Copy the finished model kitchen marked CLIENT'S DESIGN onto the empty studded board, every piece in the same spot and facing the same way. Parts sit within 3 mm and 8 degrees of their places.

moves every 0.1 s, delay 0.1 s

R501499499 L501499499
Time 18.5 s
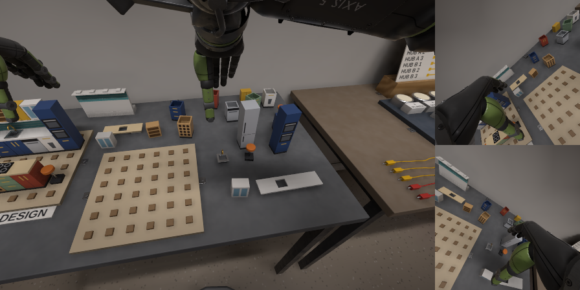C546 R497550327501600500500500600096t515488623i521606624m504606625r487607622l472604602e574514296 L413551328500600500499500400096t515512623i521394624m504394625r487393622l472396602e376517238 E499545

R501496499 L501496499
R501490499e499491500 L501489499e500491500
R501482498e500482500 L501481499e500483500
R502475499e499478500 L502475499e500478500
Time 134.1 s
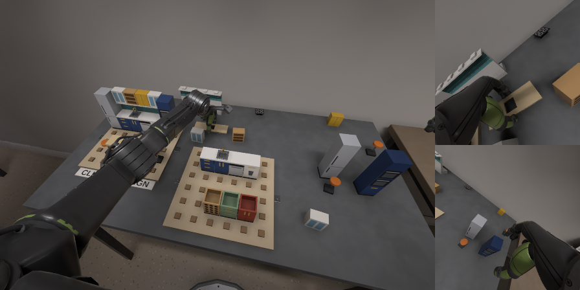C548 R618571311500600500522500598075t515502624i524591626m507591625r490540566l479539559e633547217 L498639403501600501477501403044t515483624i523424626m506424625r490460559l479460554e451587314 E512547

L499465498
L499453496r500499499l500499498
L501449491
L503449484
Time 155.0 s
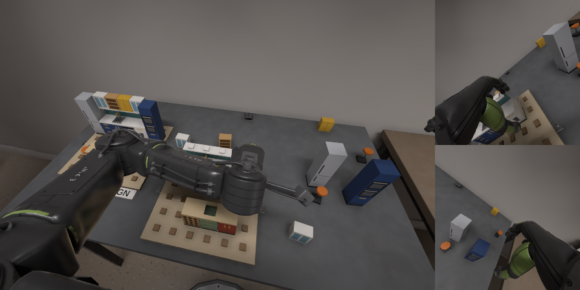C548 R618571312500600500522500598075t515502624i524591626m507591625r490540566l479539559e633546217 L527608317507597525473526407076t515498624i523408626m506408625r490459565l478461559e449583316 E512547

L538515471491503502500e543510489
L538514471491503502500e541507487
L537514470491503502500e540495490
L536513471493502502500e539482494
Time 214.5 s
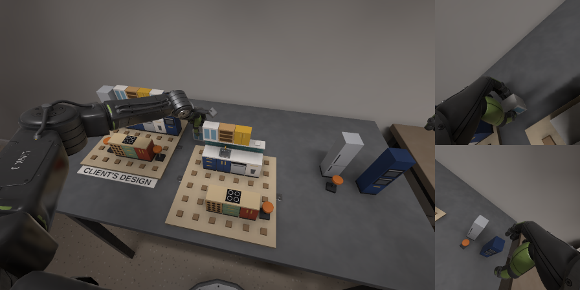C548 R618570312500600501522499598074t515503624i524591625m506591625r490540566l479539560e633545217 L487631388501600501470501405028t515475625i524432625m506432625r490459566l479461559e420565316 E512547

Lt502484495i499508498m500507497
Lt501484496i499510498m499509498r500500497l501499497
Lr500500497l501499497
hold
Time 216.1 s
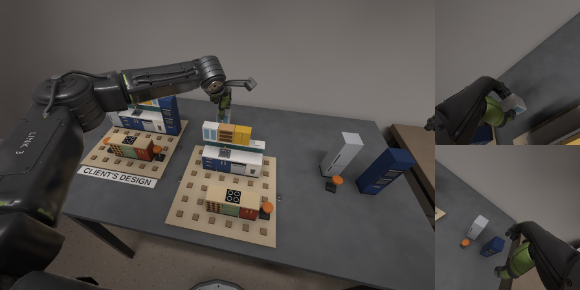C548 R618570312500600501522500598074t515503624i524591625m506591625r490540566l479539560e633545216 L512602379501600500473500404025t515473624i524433625m506433625r490458556l478459551e433552320 E512547

L530465475500498500500
L528465472
L525466470499499500500
L522467468499499500500
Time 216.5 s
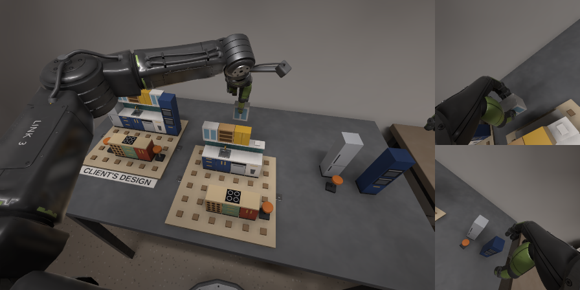C548 R618570312500600501522499598074t515503624i524591625m506591625r490540566l479539560e633545217 L525588367500600500475501403025t515473624i524433625m506433625r490458556l478459551e442544321 E512547

L520468465500498500500e518479497
L519474464e517480496
L516490468e515491498
L511508475e511502500
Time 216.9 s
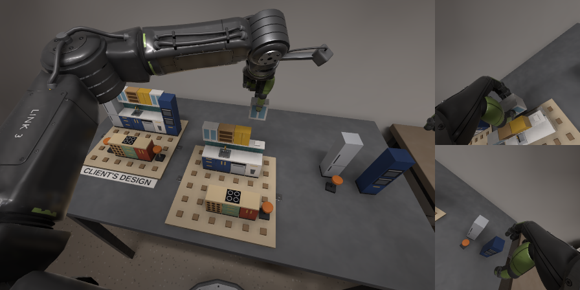C548 R618570312500600501522499598074t515503624i524591625m506591625r490540566l479539560e633545217 L534576352500600501477501403025t515473624i524433625m506433625r490458556l478459551e449535320 E512547

L506527485e507511502
L501539494
L499536498
L498525499
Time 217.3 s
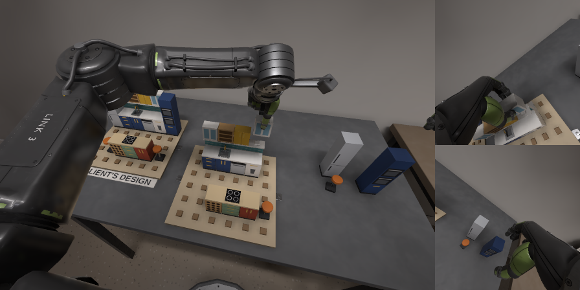C548 R618570312500600501522500598074t515503624i524591625m506591625r490540566l479539560e633545217 L536589347500600500477500403025t515473624i524433625m506433625r490458556l478459551e451539320 E512547

L499512498
L499503498
hold
hold
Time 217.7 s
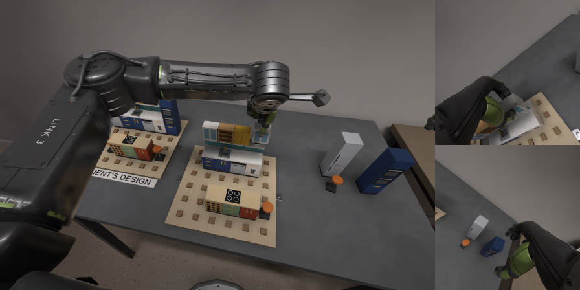C548 R618570312500600501522499598074t515503624i524591625m506591625r490540566l479539560e633545217 L536594347500600500477500403025t515473624i524433625m506433625r490458556l478459551e451543321 E512547

hold
hold
L498499500500499500500
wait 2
L498499499
L497500499501501500500
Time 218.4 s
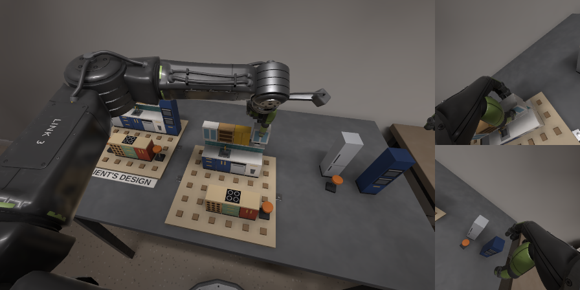C548 R618570312500600501522499598074t515503624i524591625m506591625r490540566l479539560e633545217 L536594347500600500478500403025t515473624i524433625m506433625r490458556l478459551e451543321 E512547

L496501498502501499500
L496502498502501499500
L496503498501501499500
L497503499
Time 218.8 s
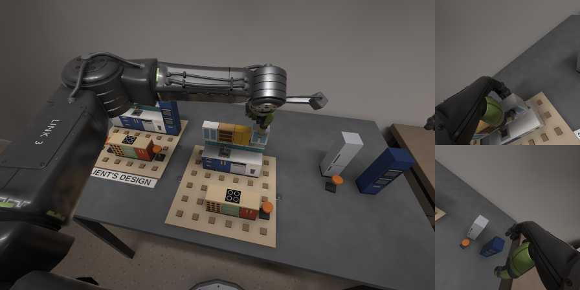C548 R618570312500600501522499598074t515503624i524591625m506591625r490540566l479539560e633545217 L535595347501600502476502403025t515473624i524433625m506433625r490458556l478459551e450544321 E512547

L498503499
L499503499
L499503499
L499504499
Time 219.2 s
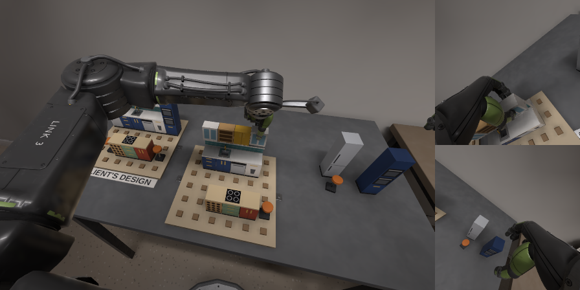C548 R618570312500600501522499598074t515503624i524591625m506591625r490540566l479539560e633545217 L535597347501600502476502403025t515473624i524433625m506433625r490458556l478459551e449545321 E512547

L498504499
hold
hold
Lt501488497i499506498m500505498r500499500l500499500
L499499499t500496499i500502499m500502499l500499500
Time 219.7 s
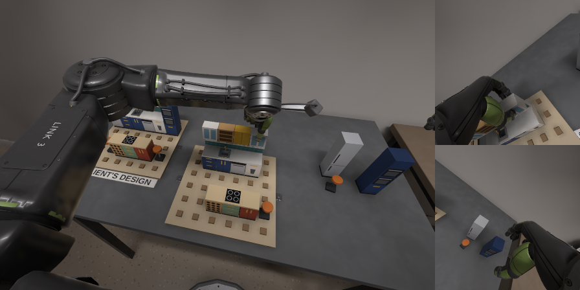C548 R618570312500600501522499598074t515503624i524591625m506591625r490540566l479539560e633545217 L535598347502600502476502403025t515473624i523433625m506432625r490458556l478458551e449546322 E512547

Lt500501500i500499500m500499500r500501500l500501500
Lt500503500i500497500m500497500r500501500l500501500
Lt500505500i500495500m500495500
Lt500507500i500494500m500494500r500500503l501500502
L499498499t500505500i500496500m500497500r500501504l501501505
Li500499500r500501507
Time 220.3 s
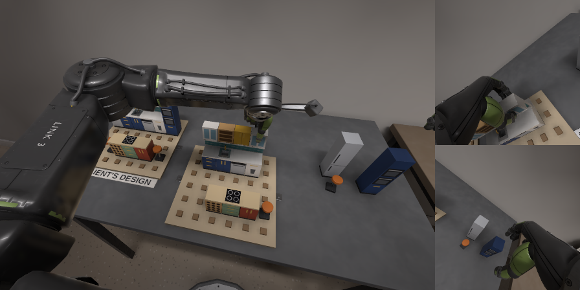C548 R618570312500600501522499598074t515503624i524591625m506591625r490540566l479539560e633545217 L535598346501600502476502403036t514478624i524427625m506427625r490459557l478459552e449546321 E512547

Lt501500500l500501502
L499498499r500500504l500500502
Lr500500502
Lr500500502
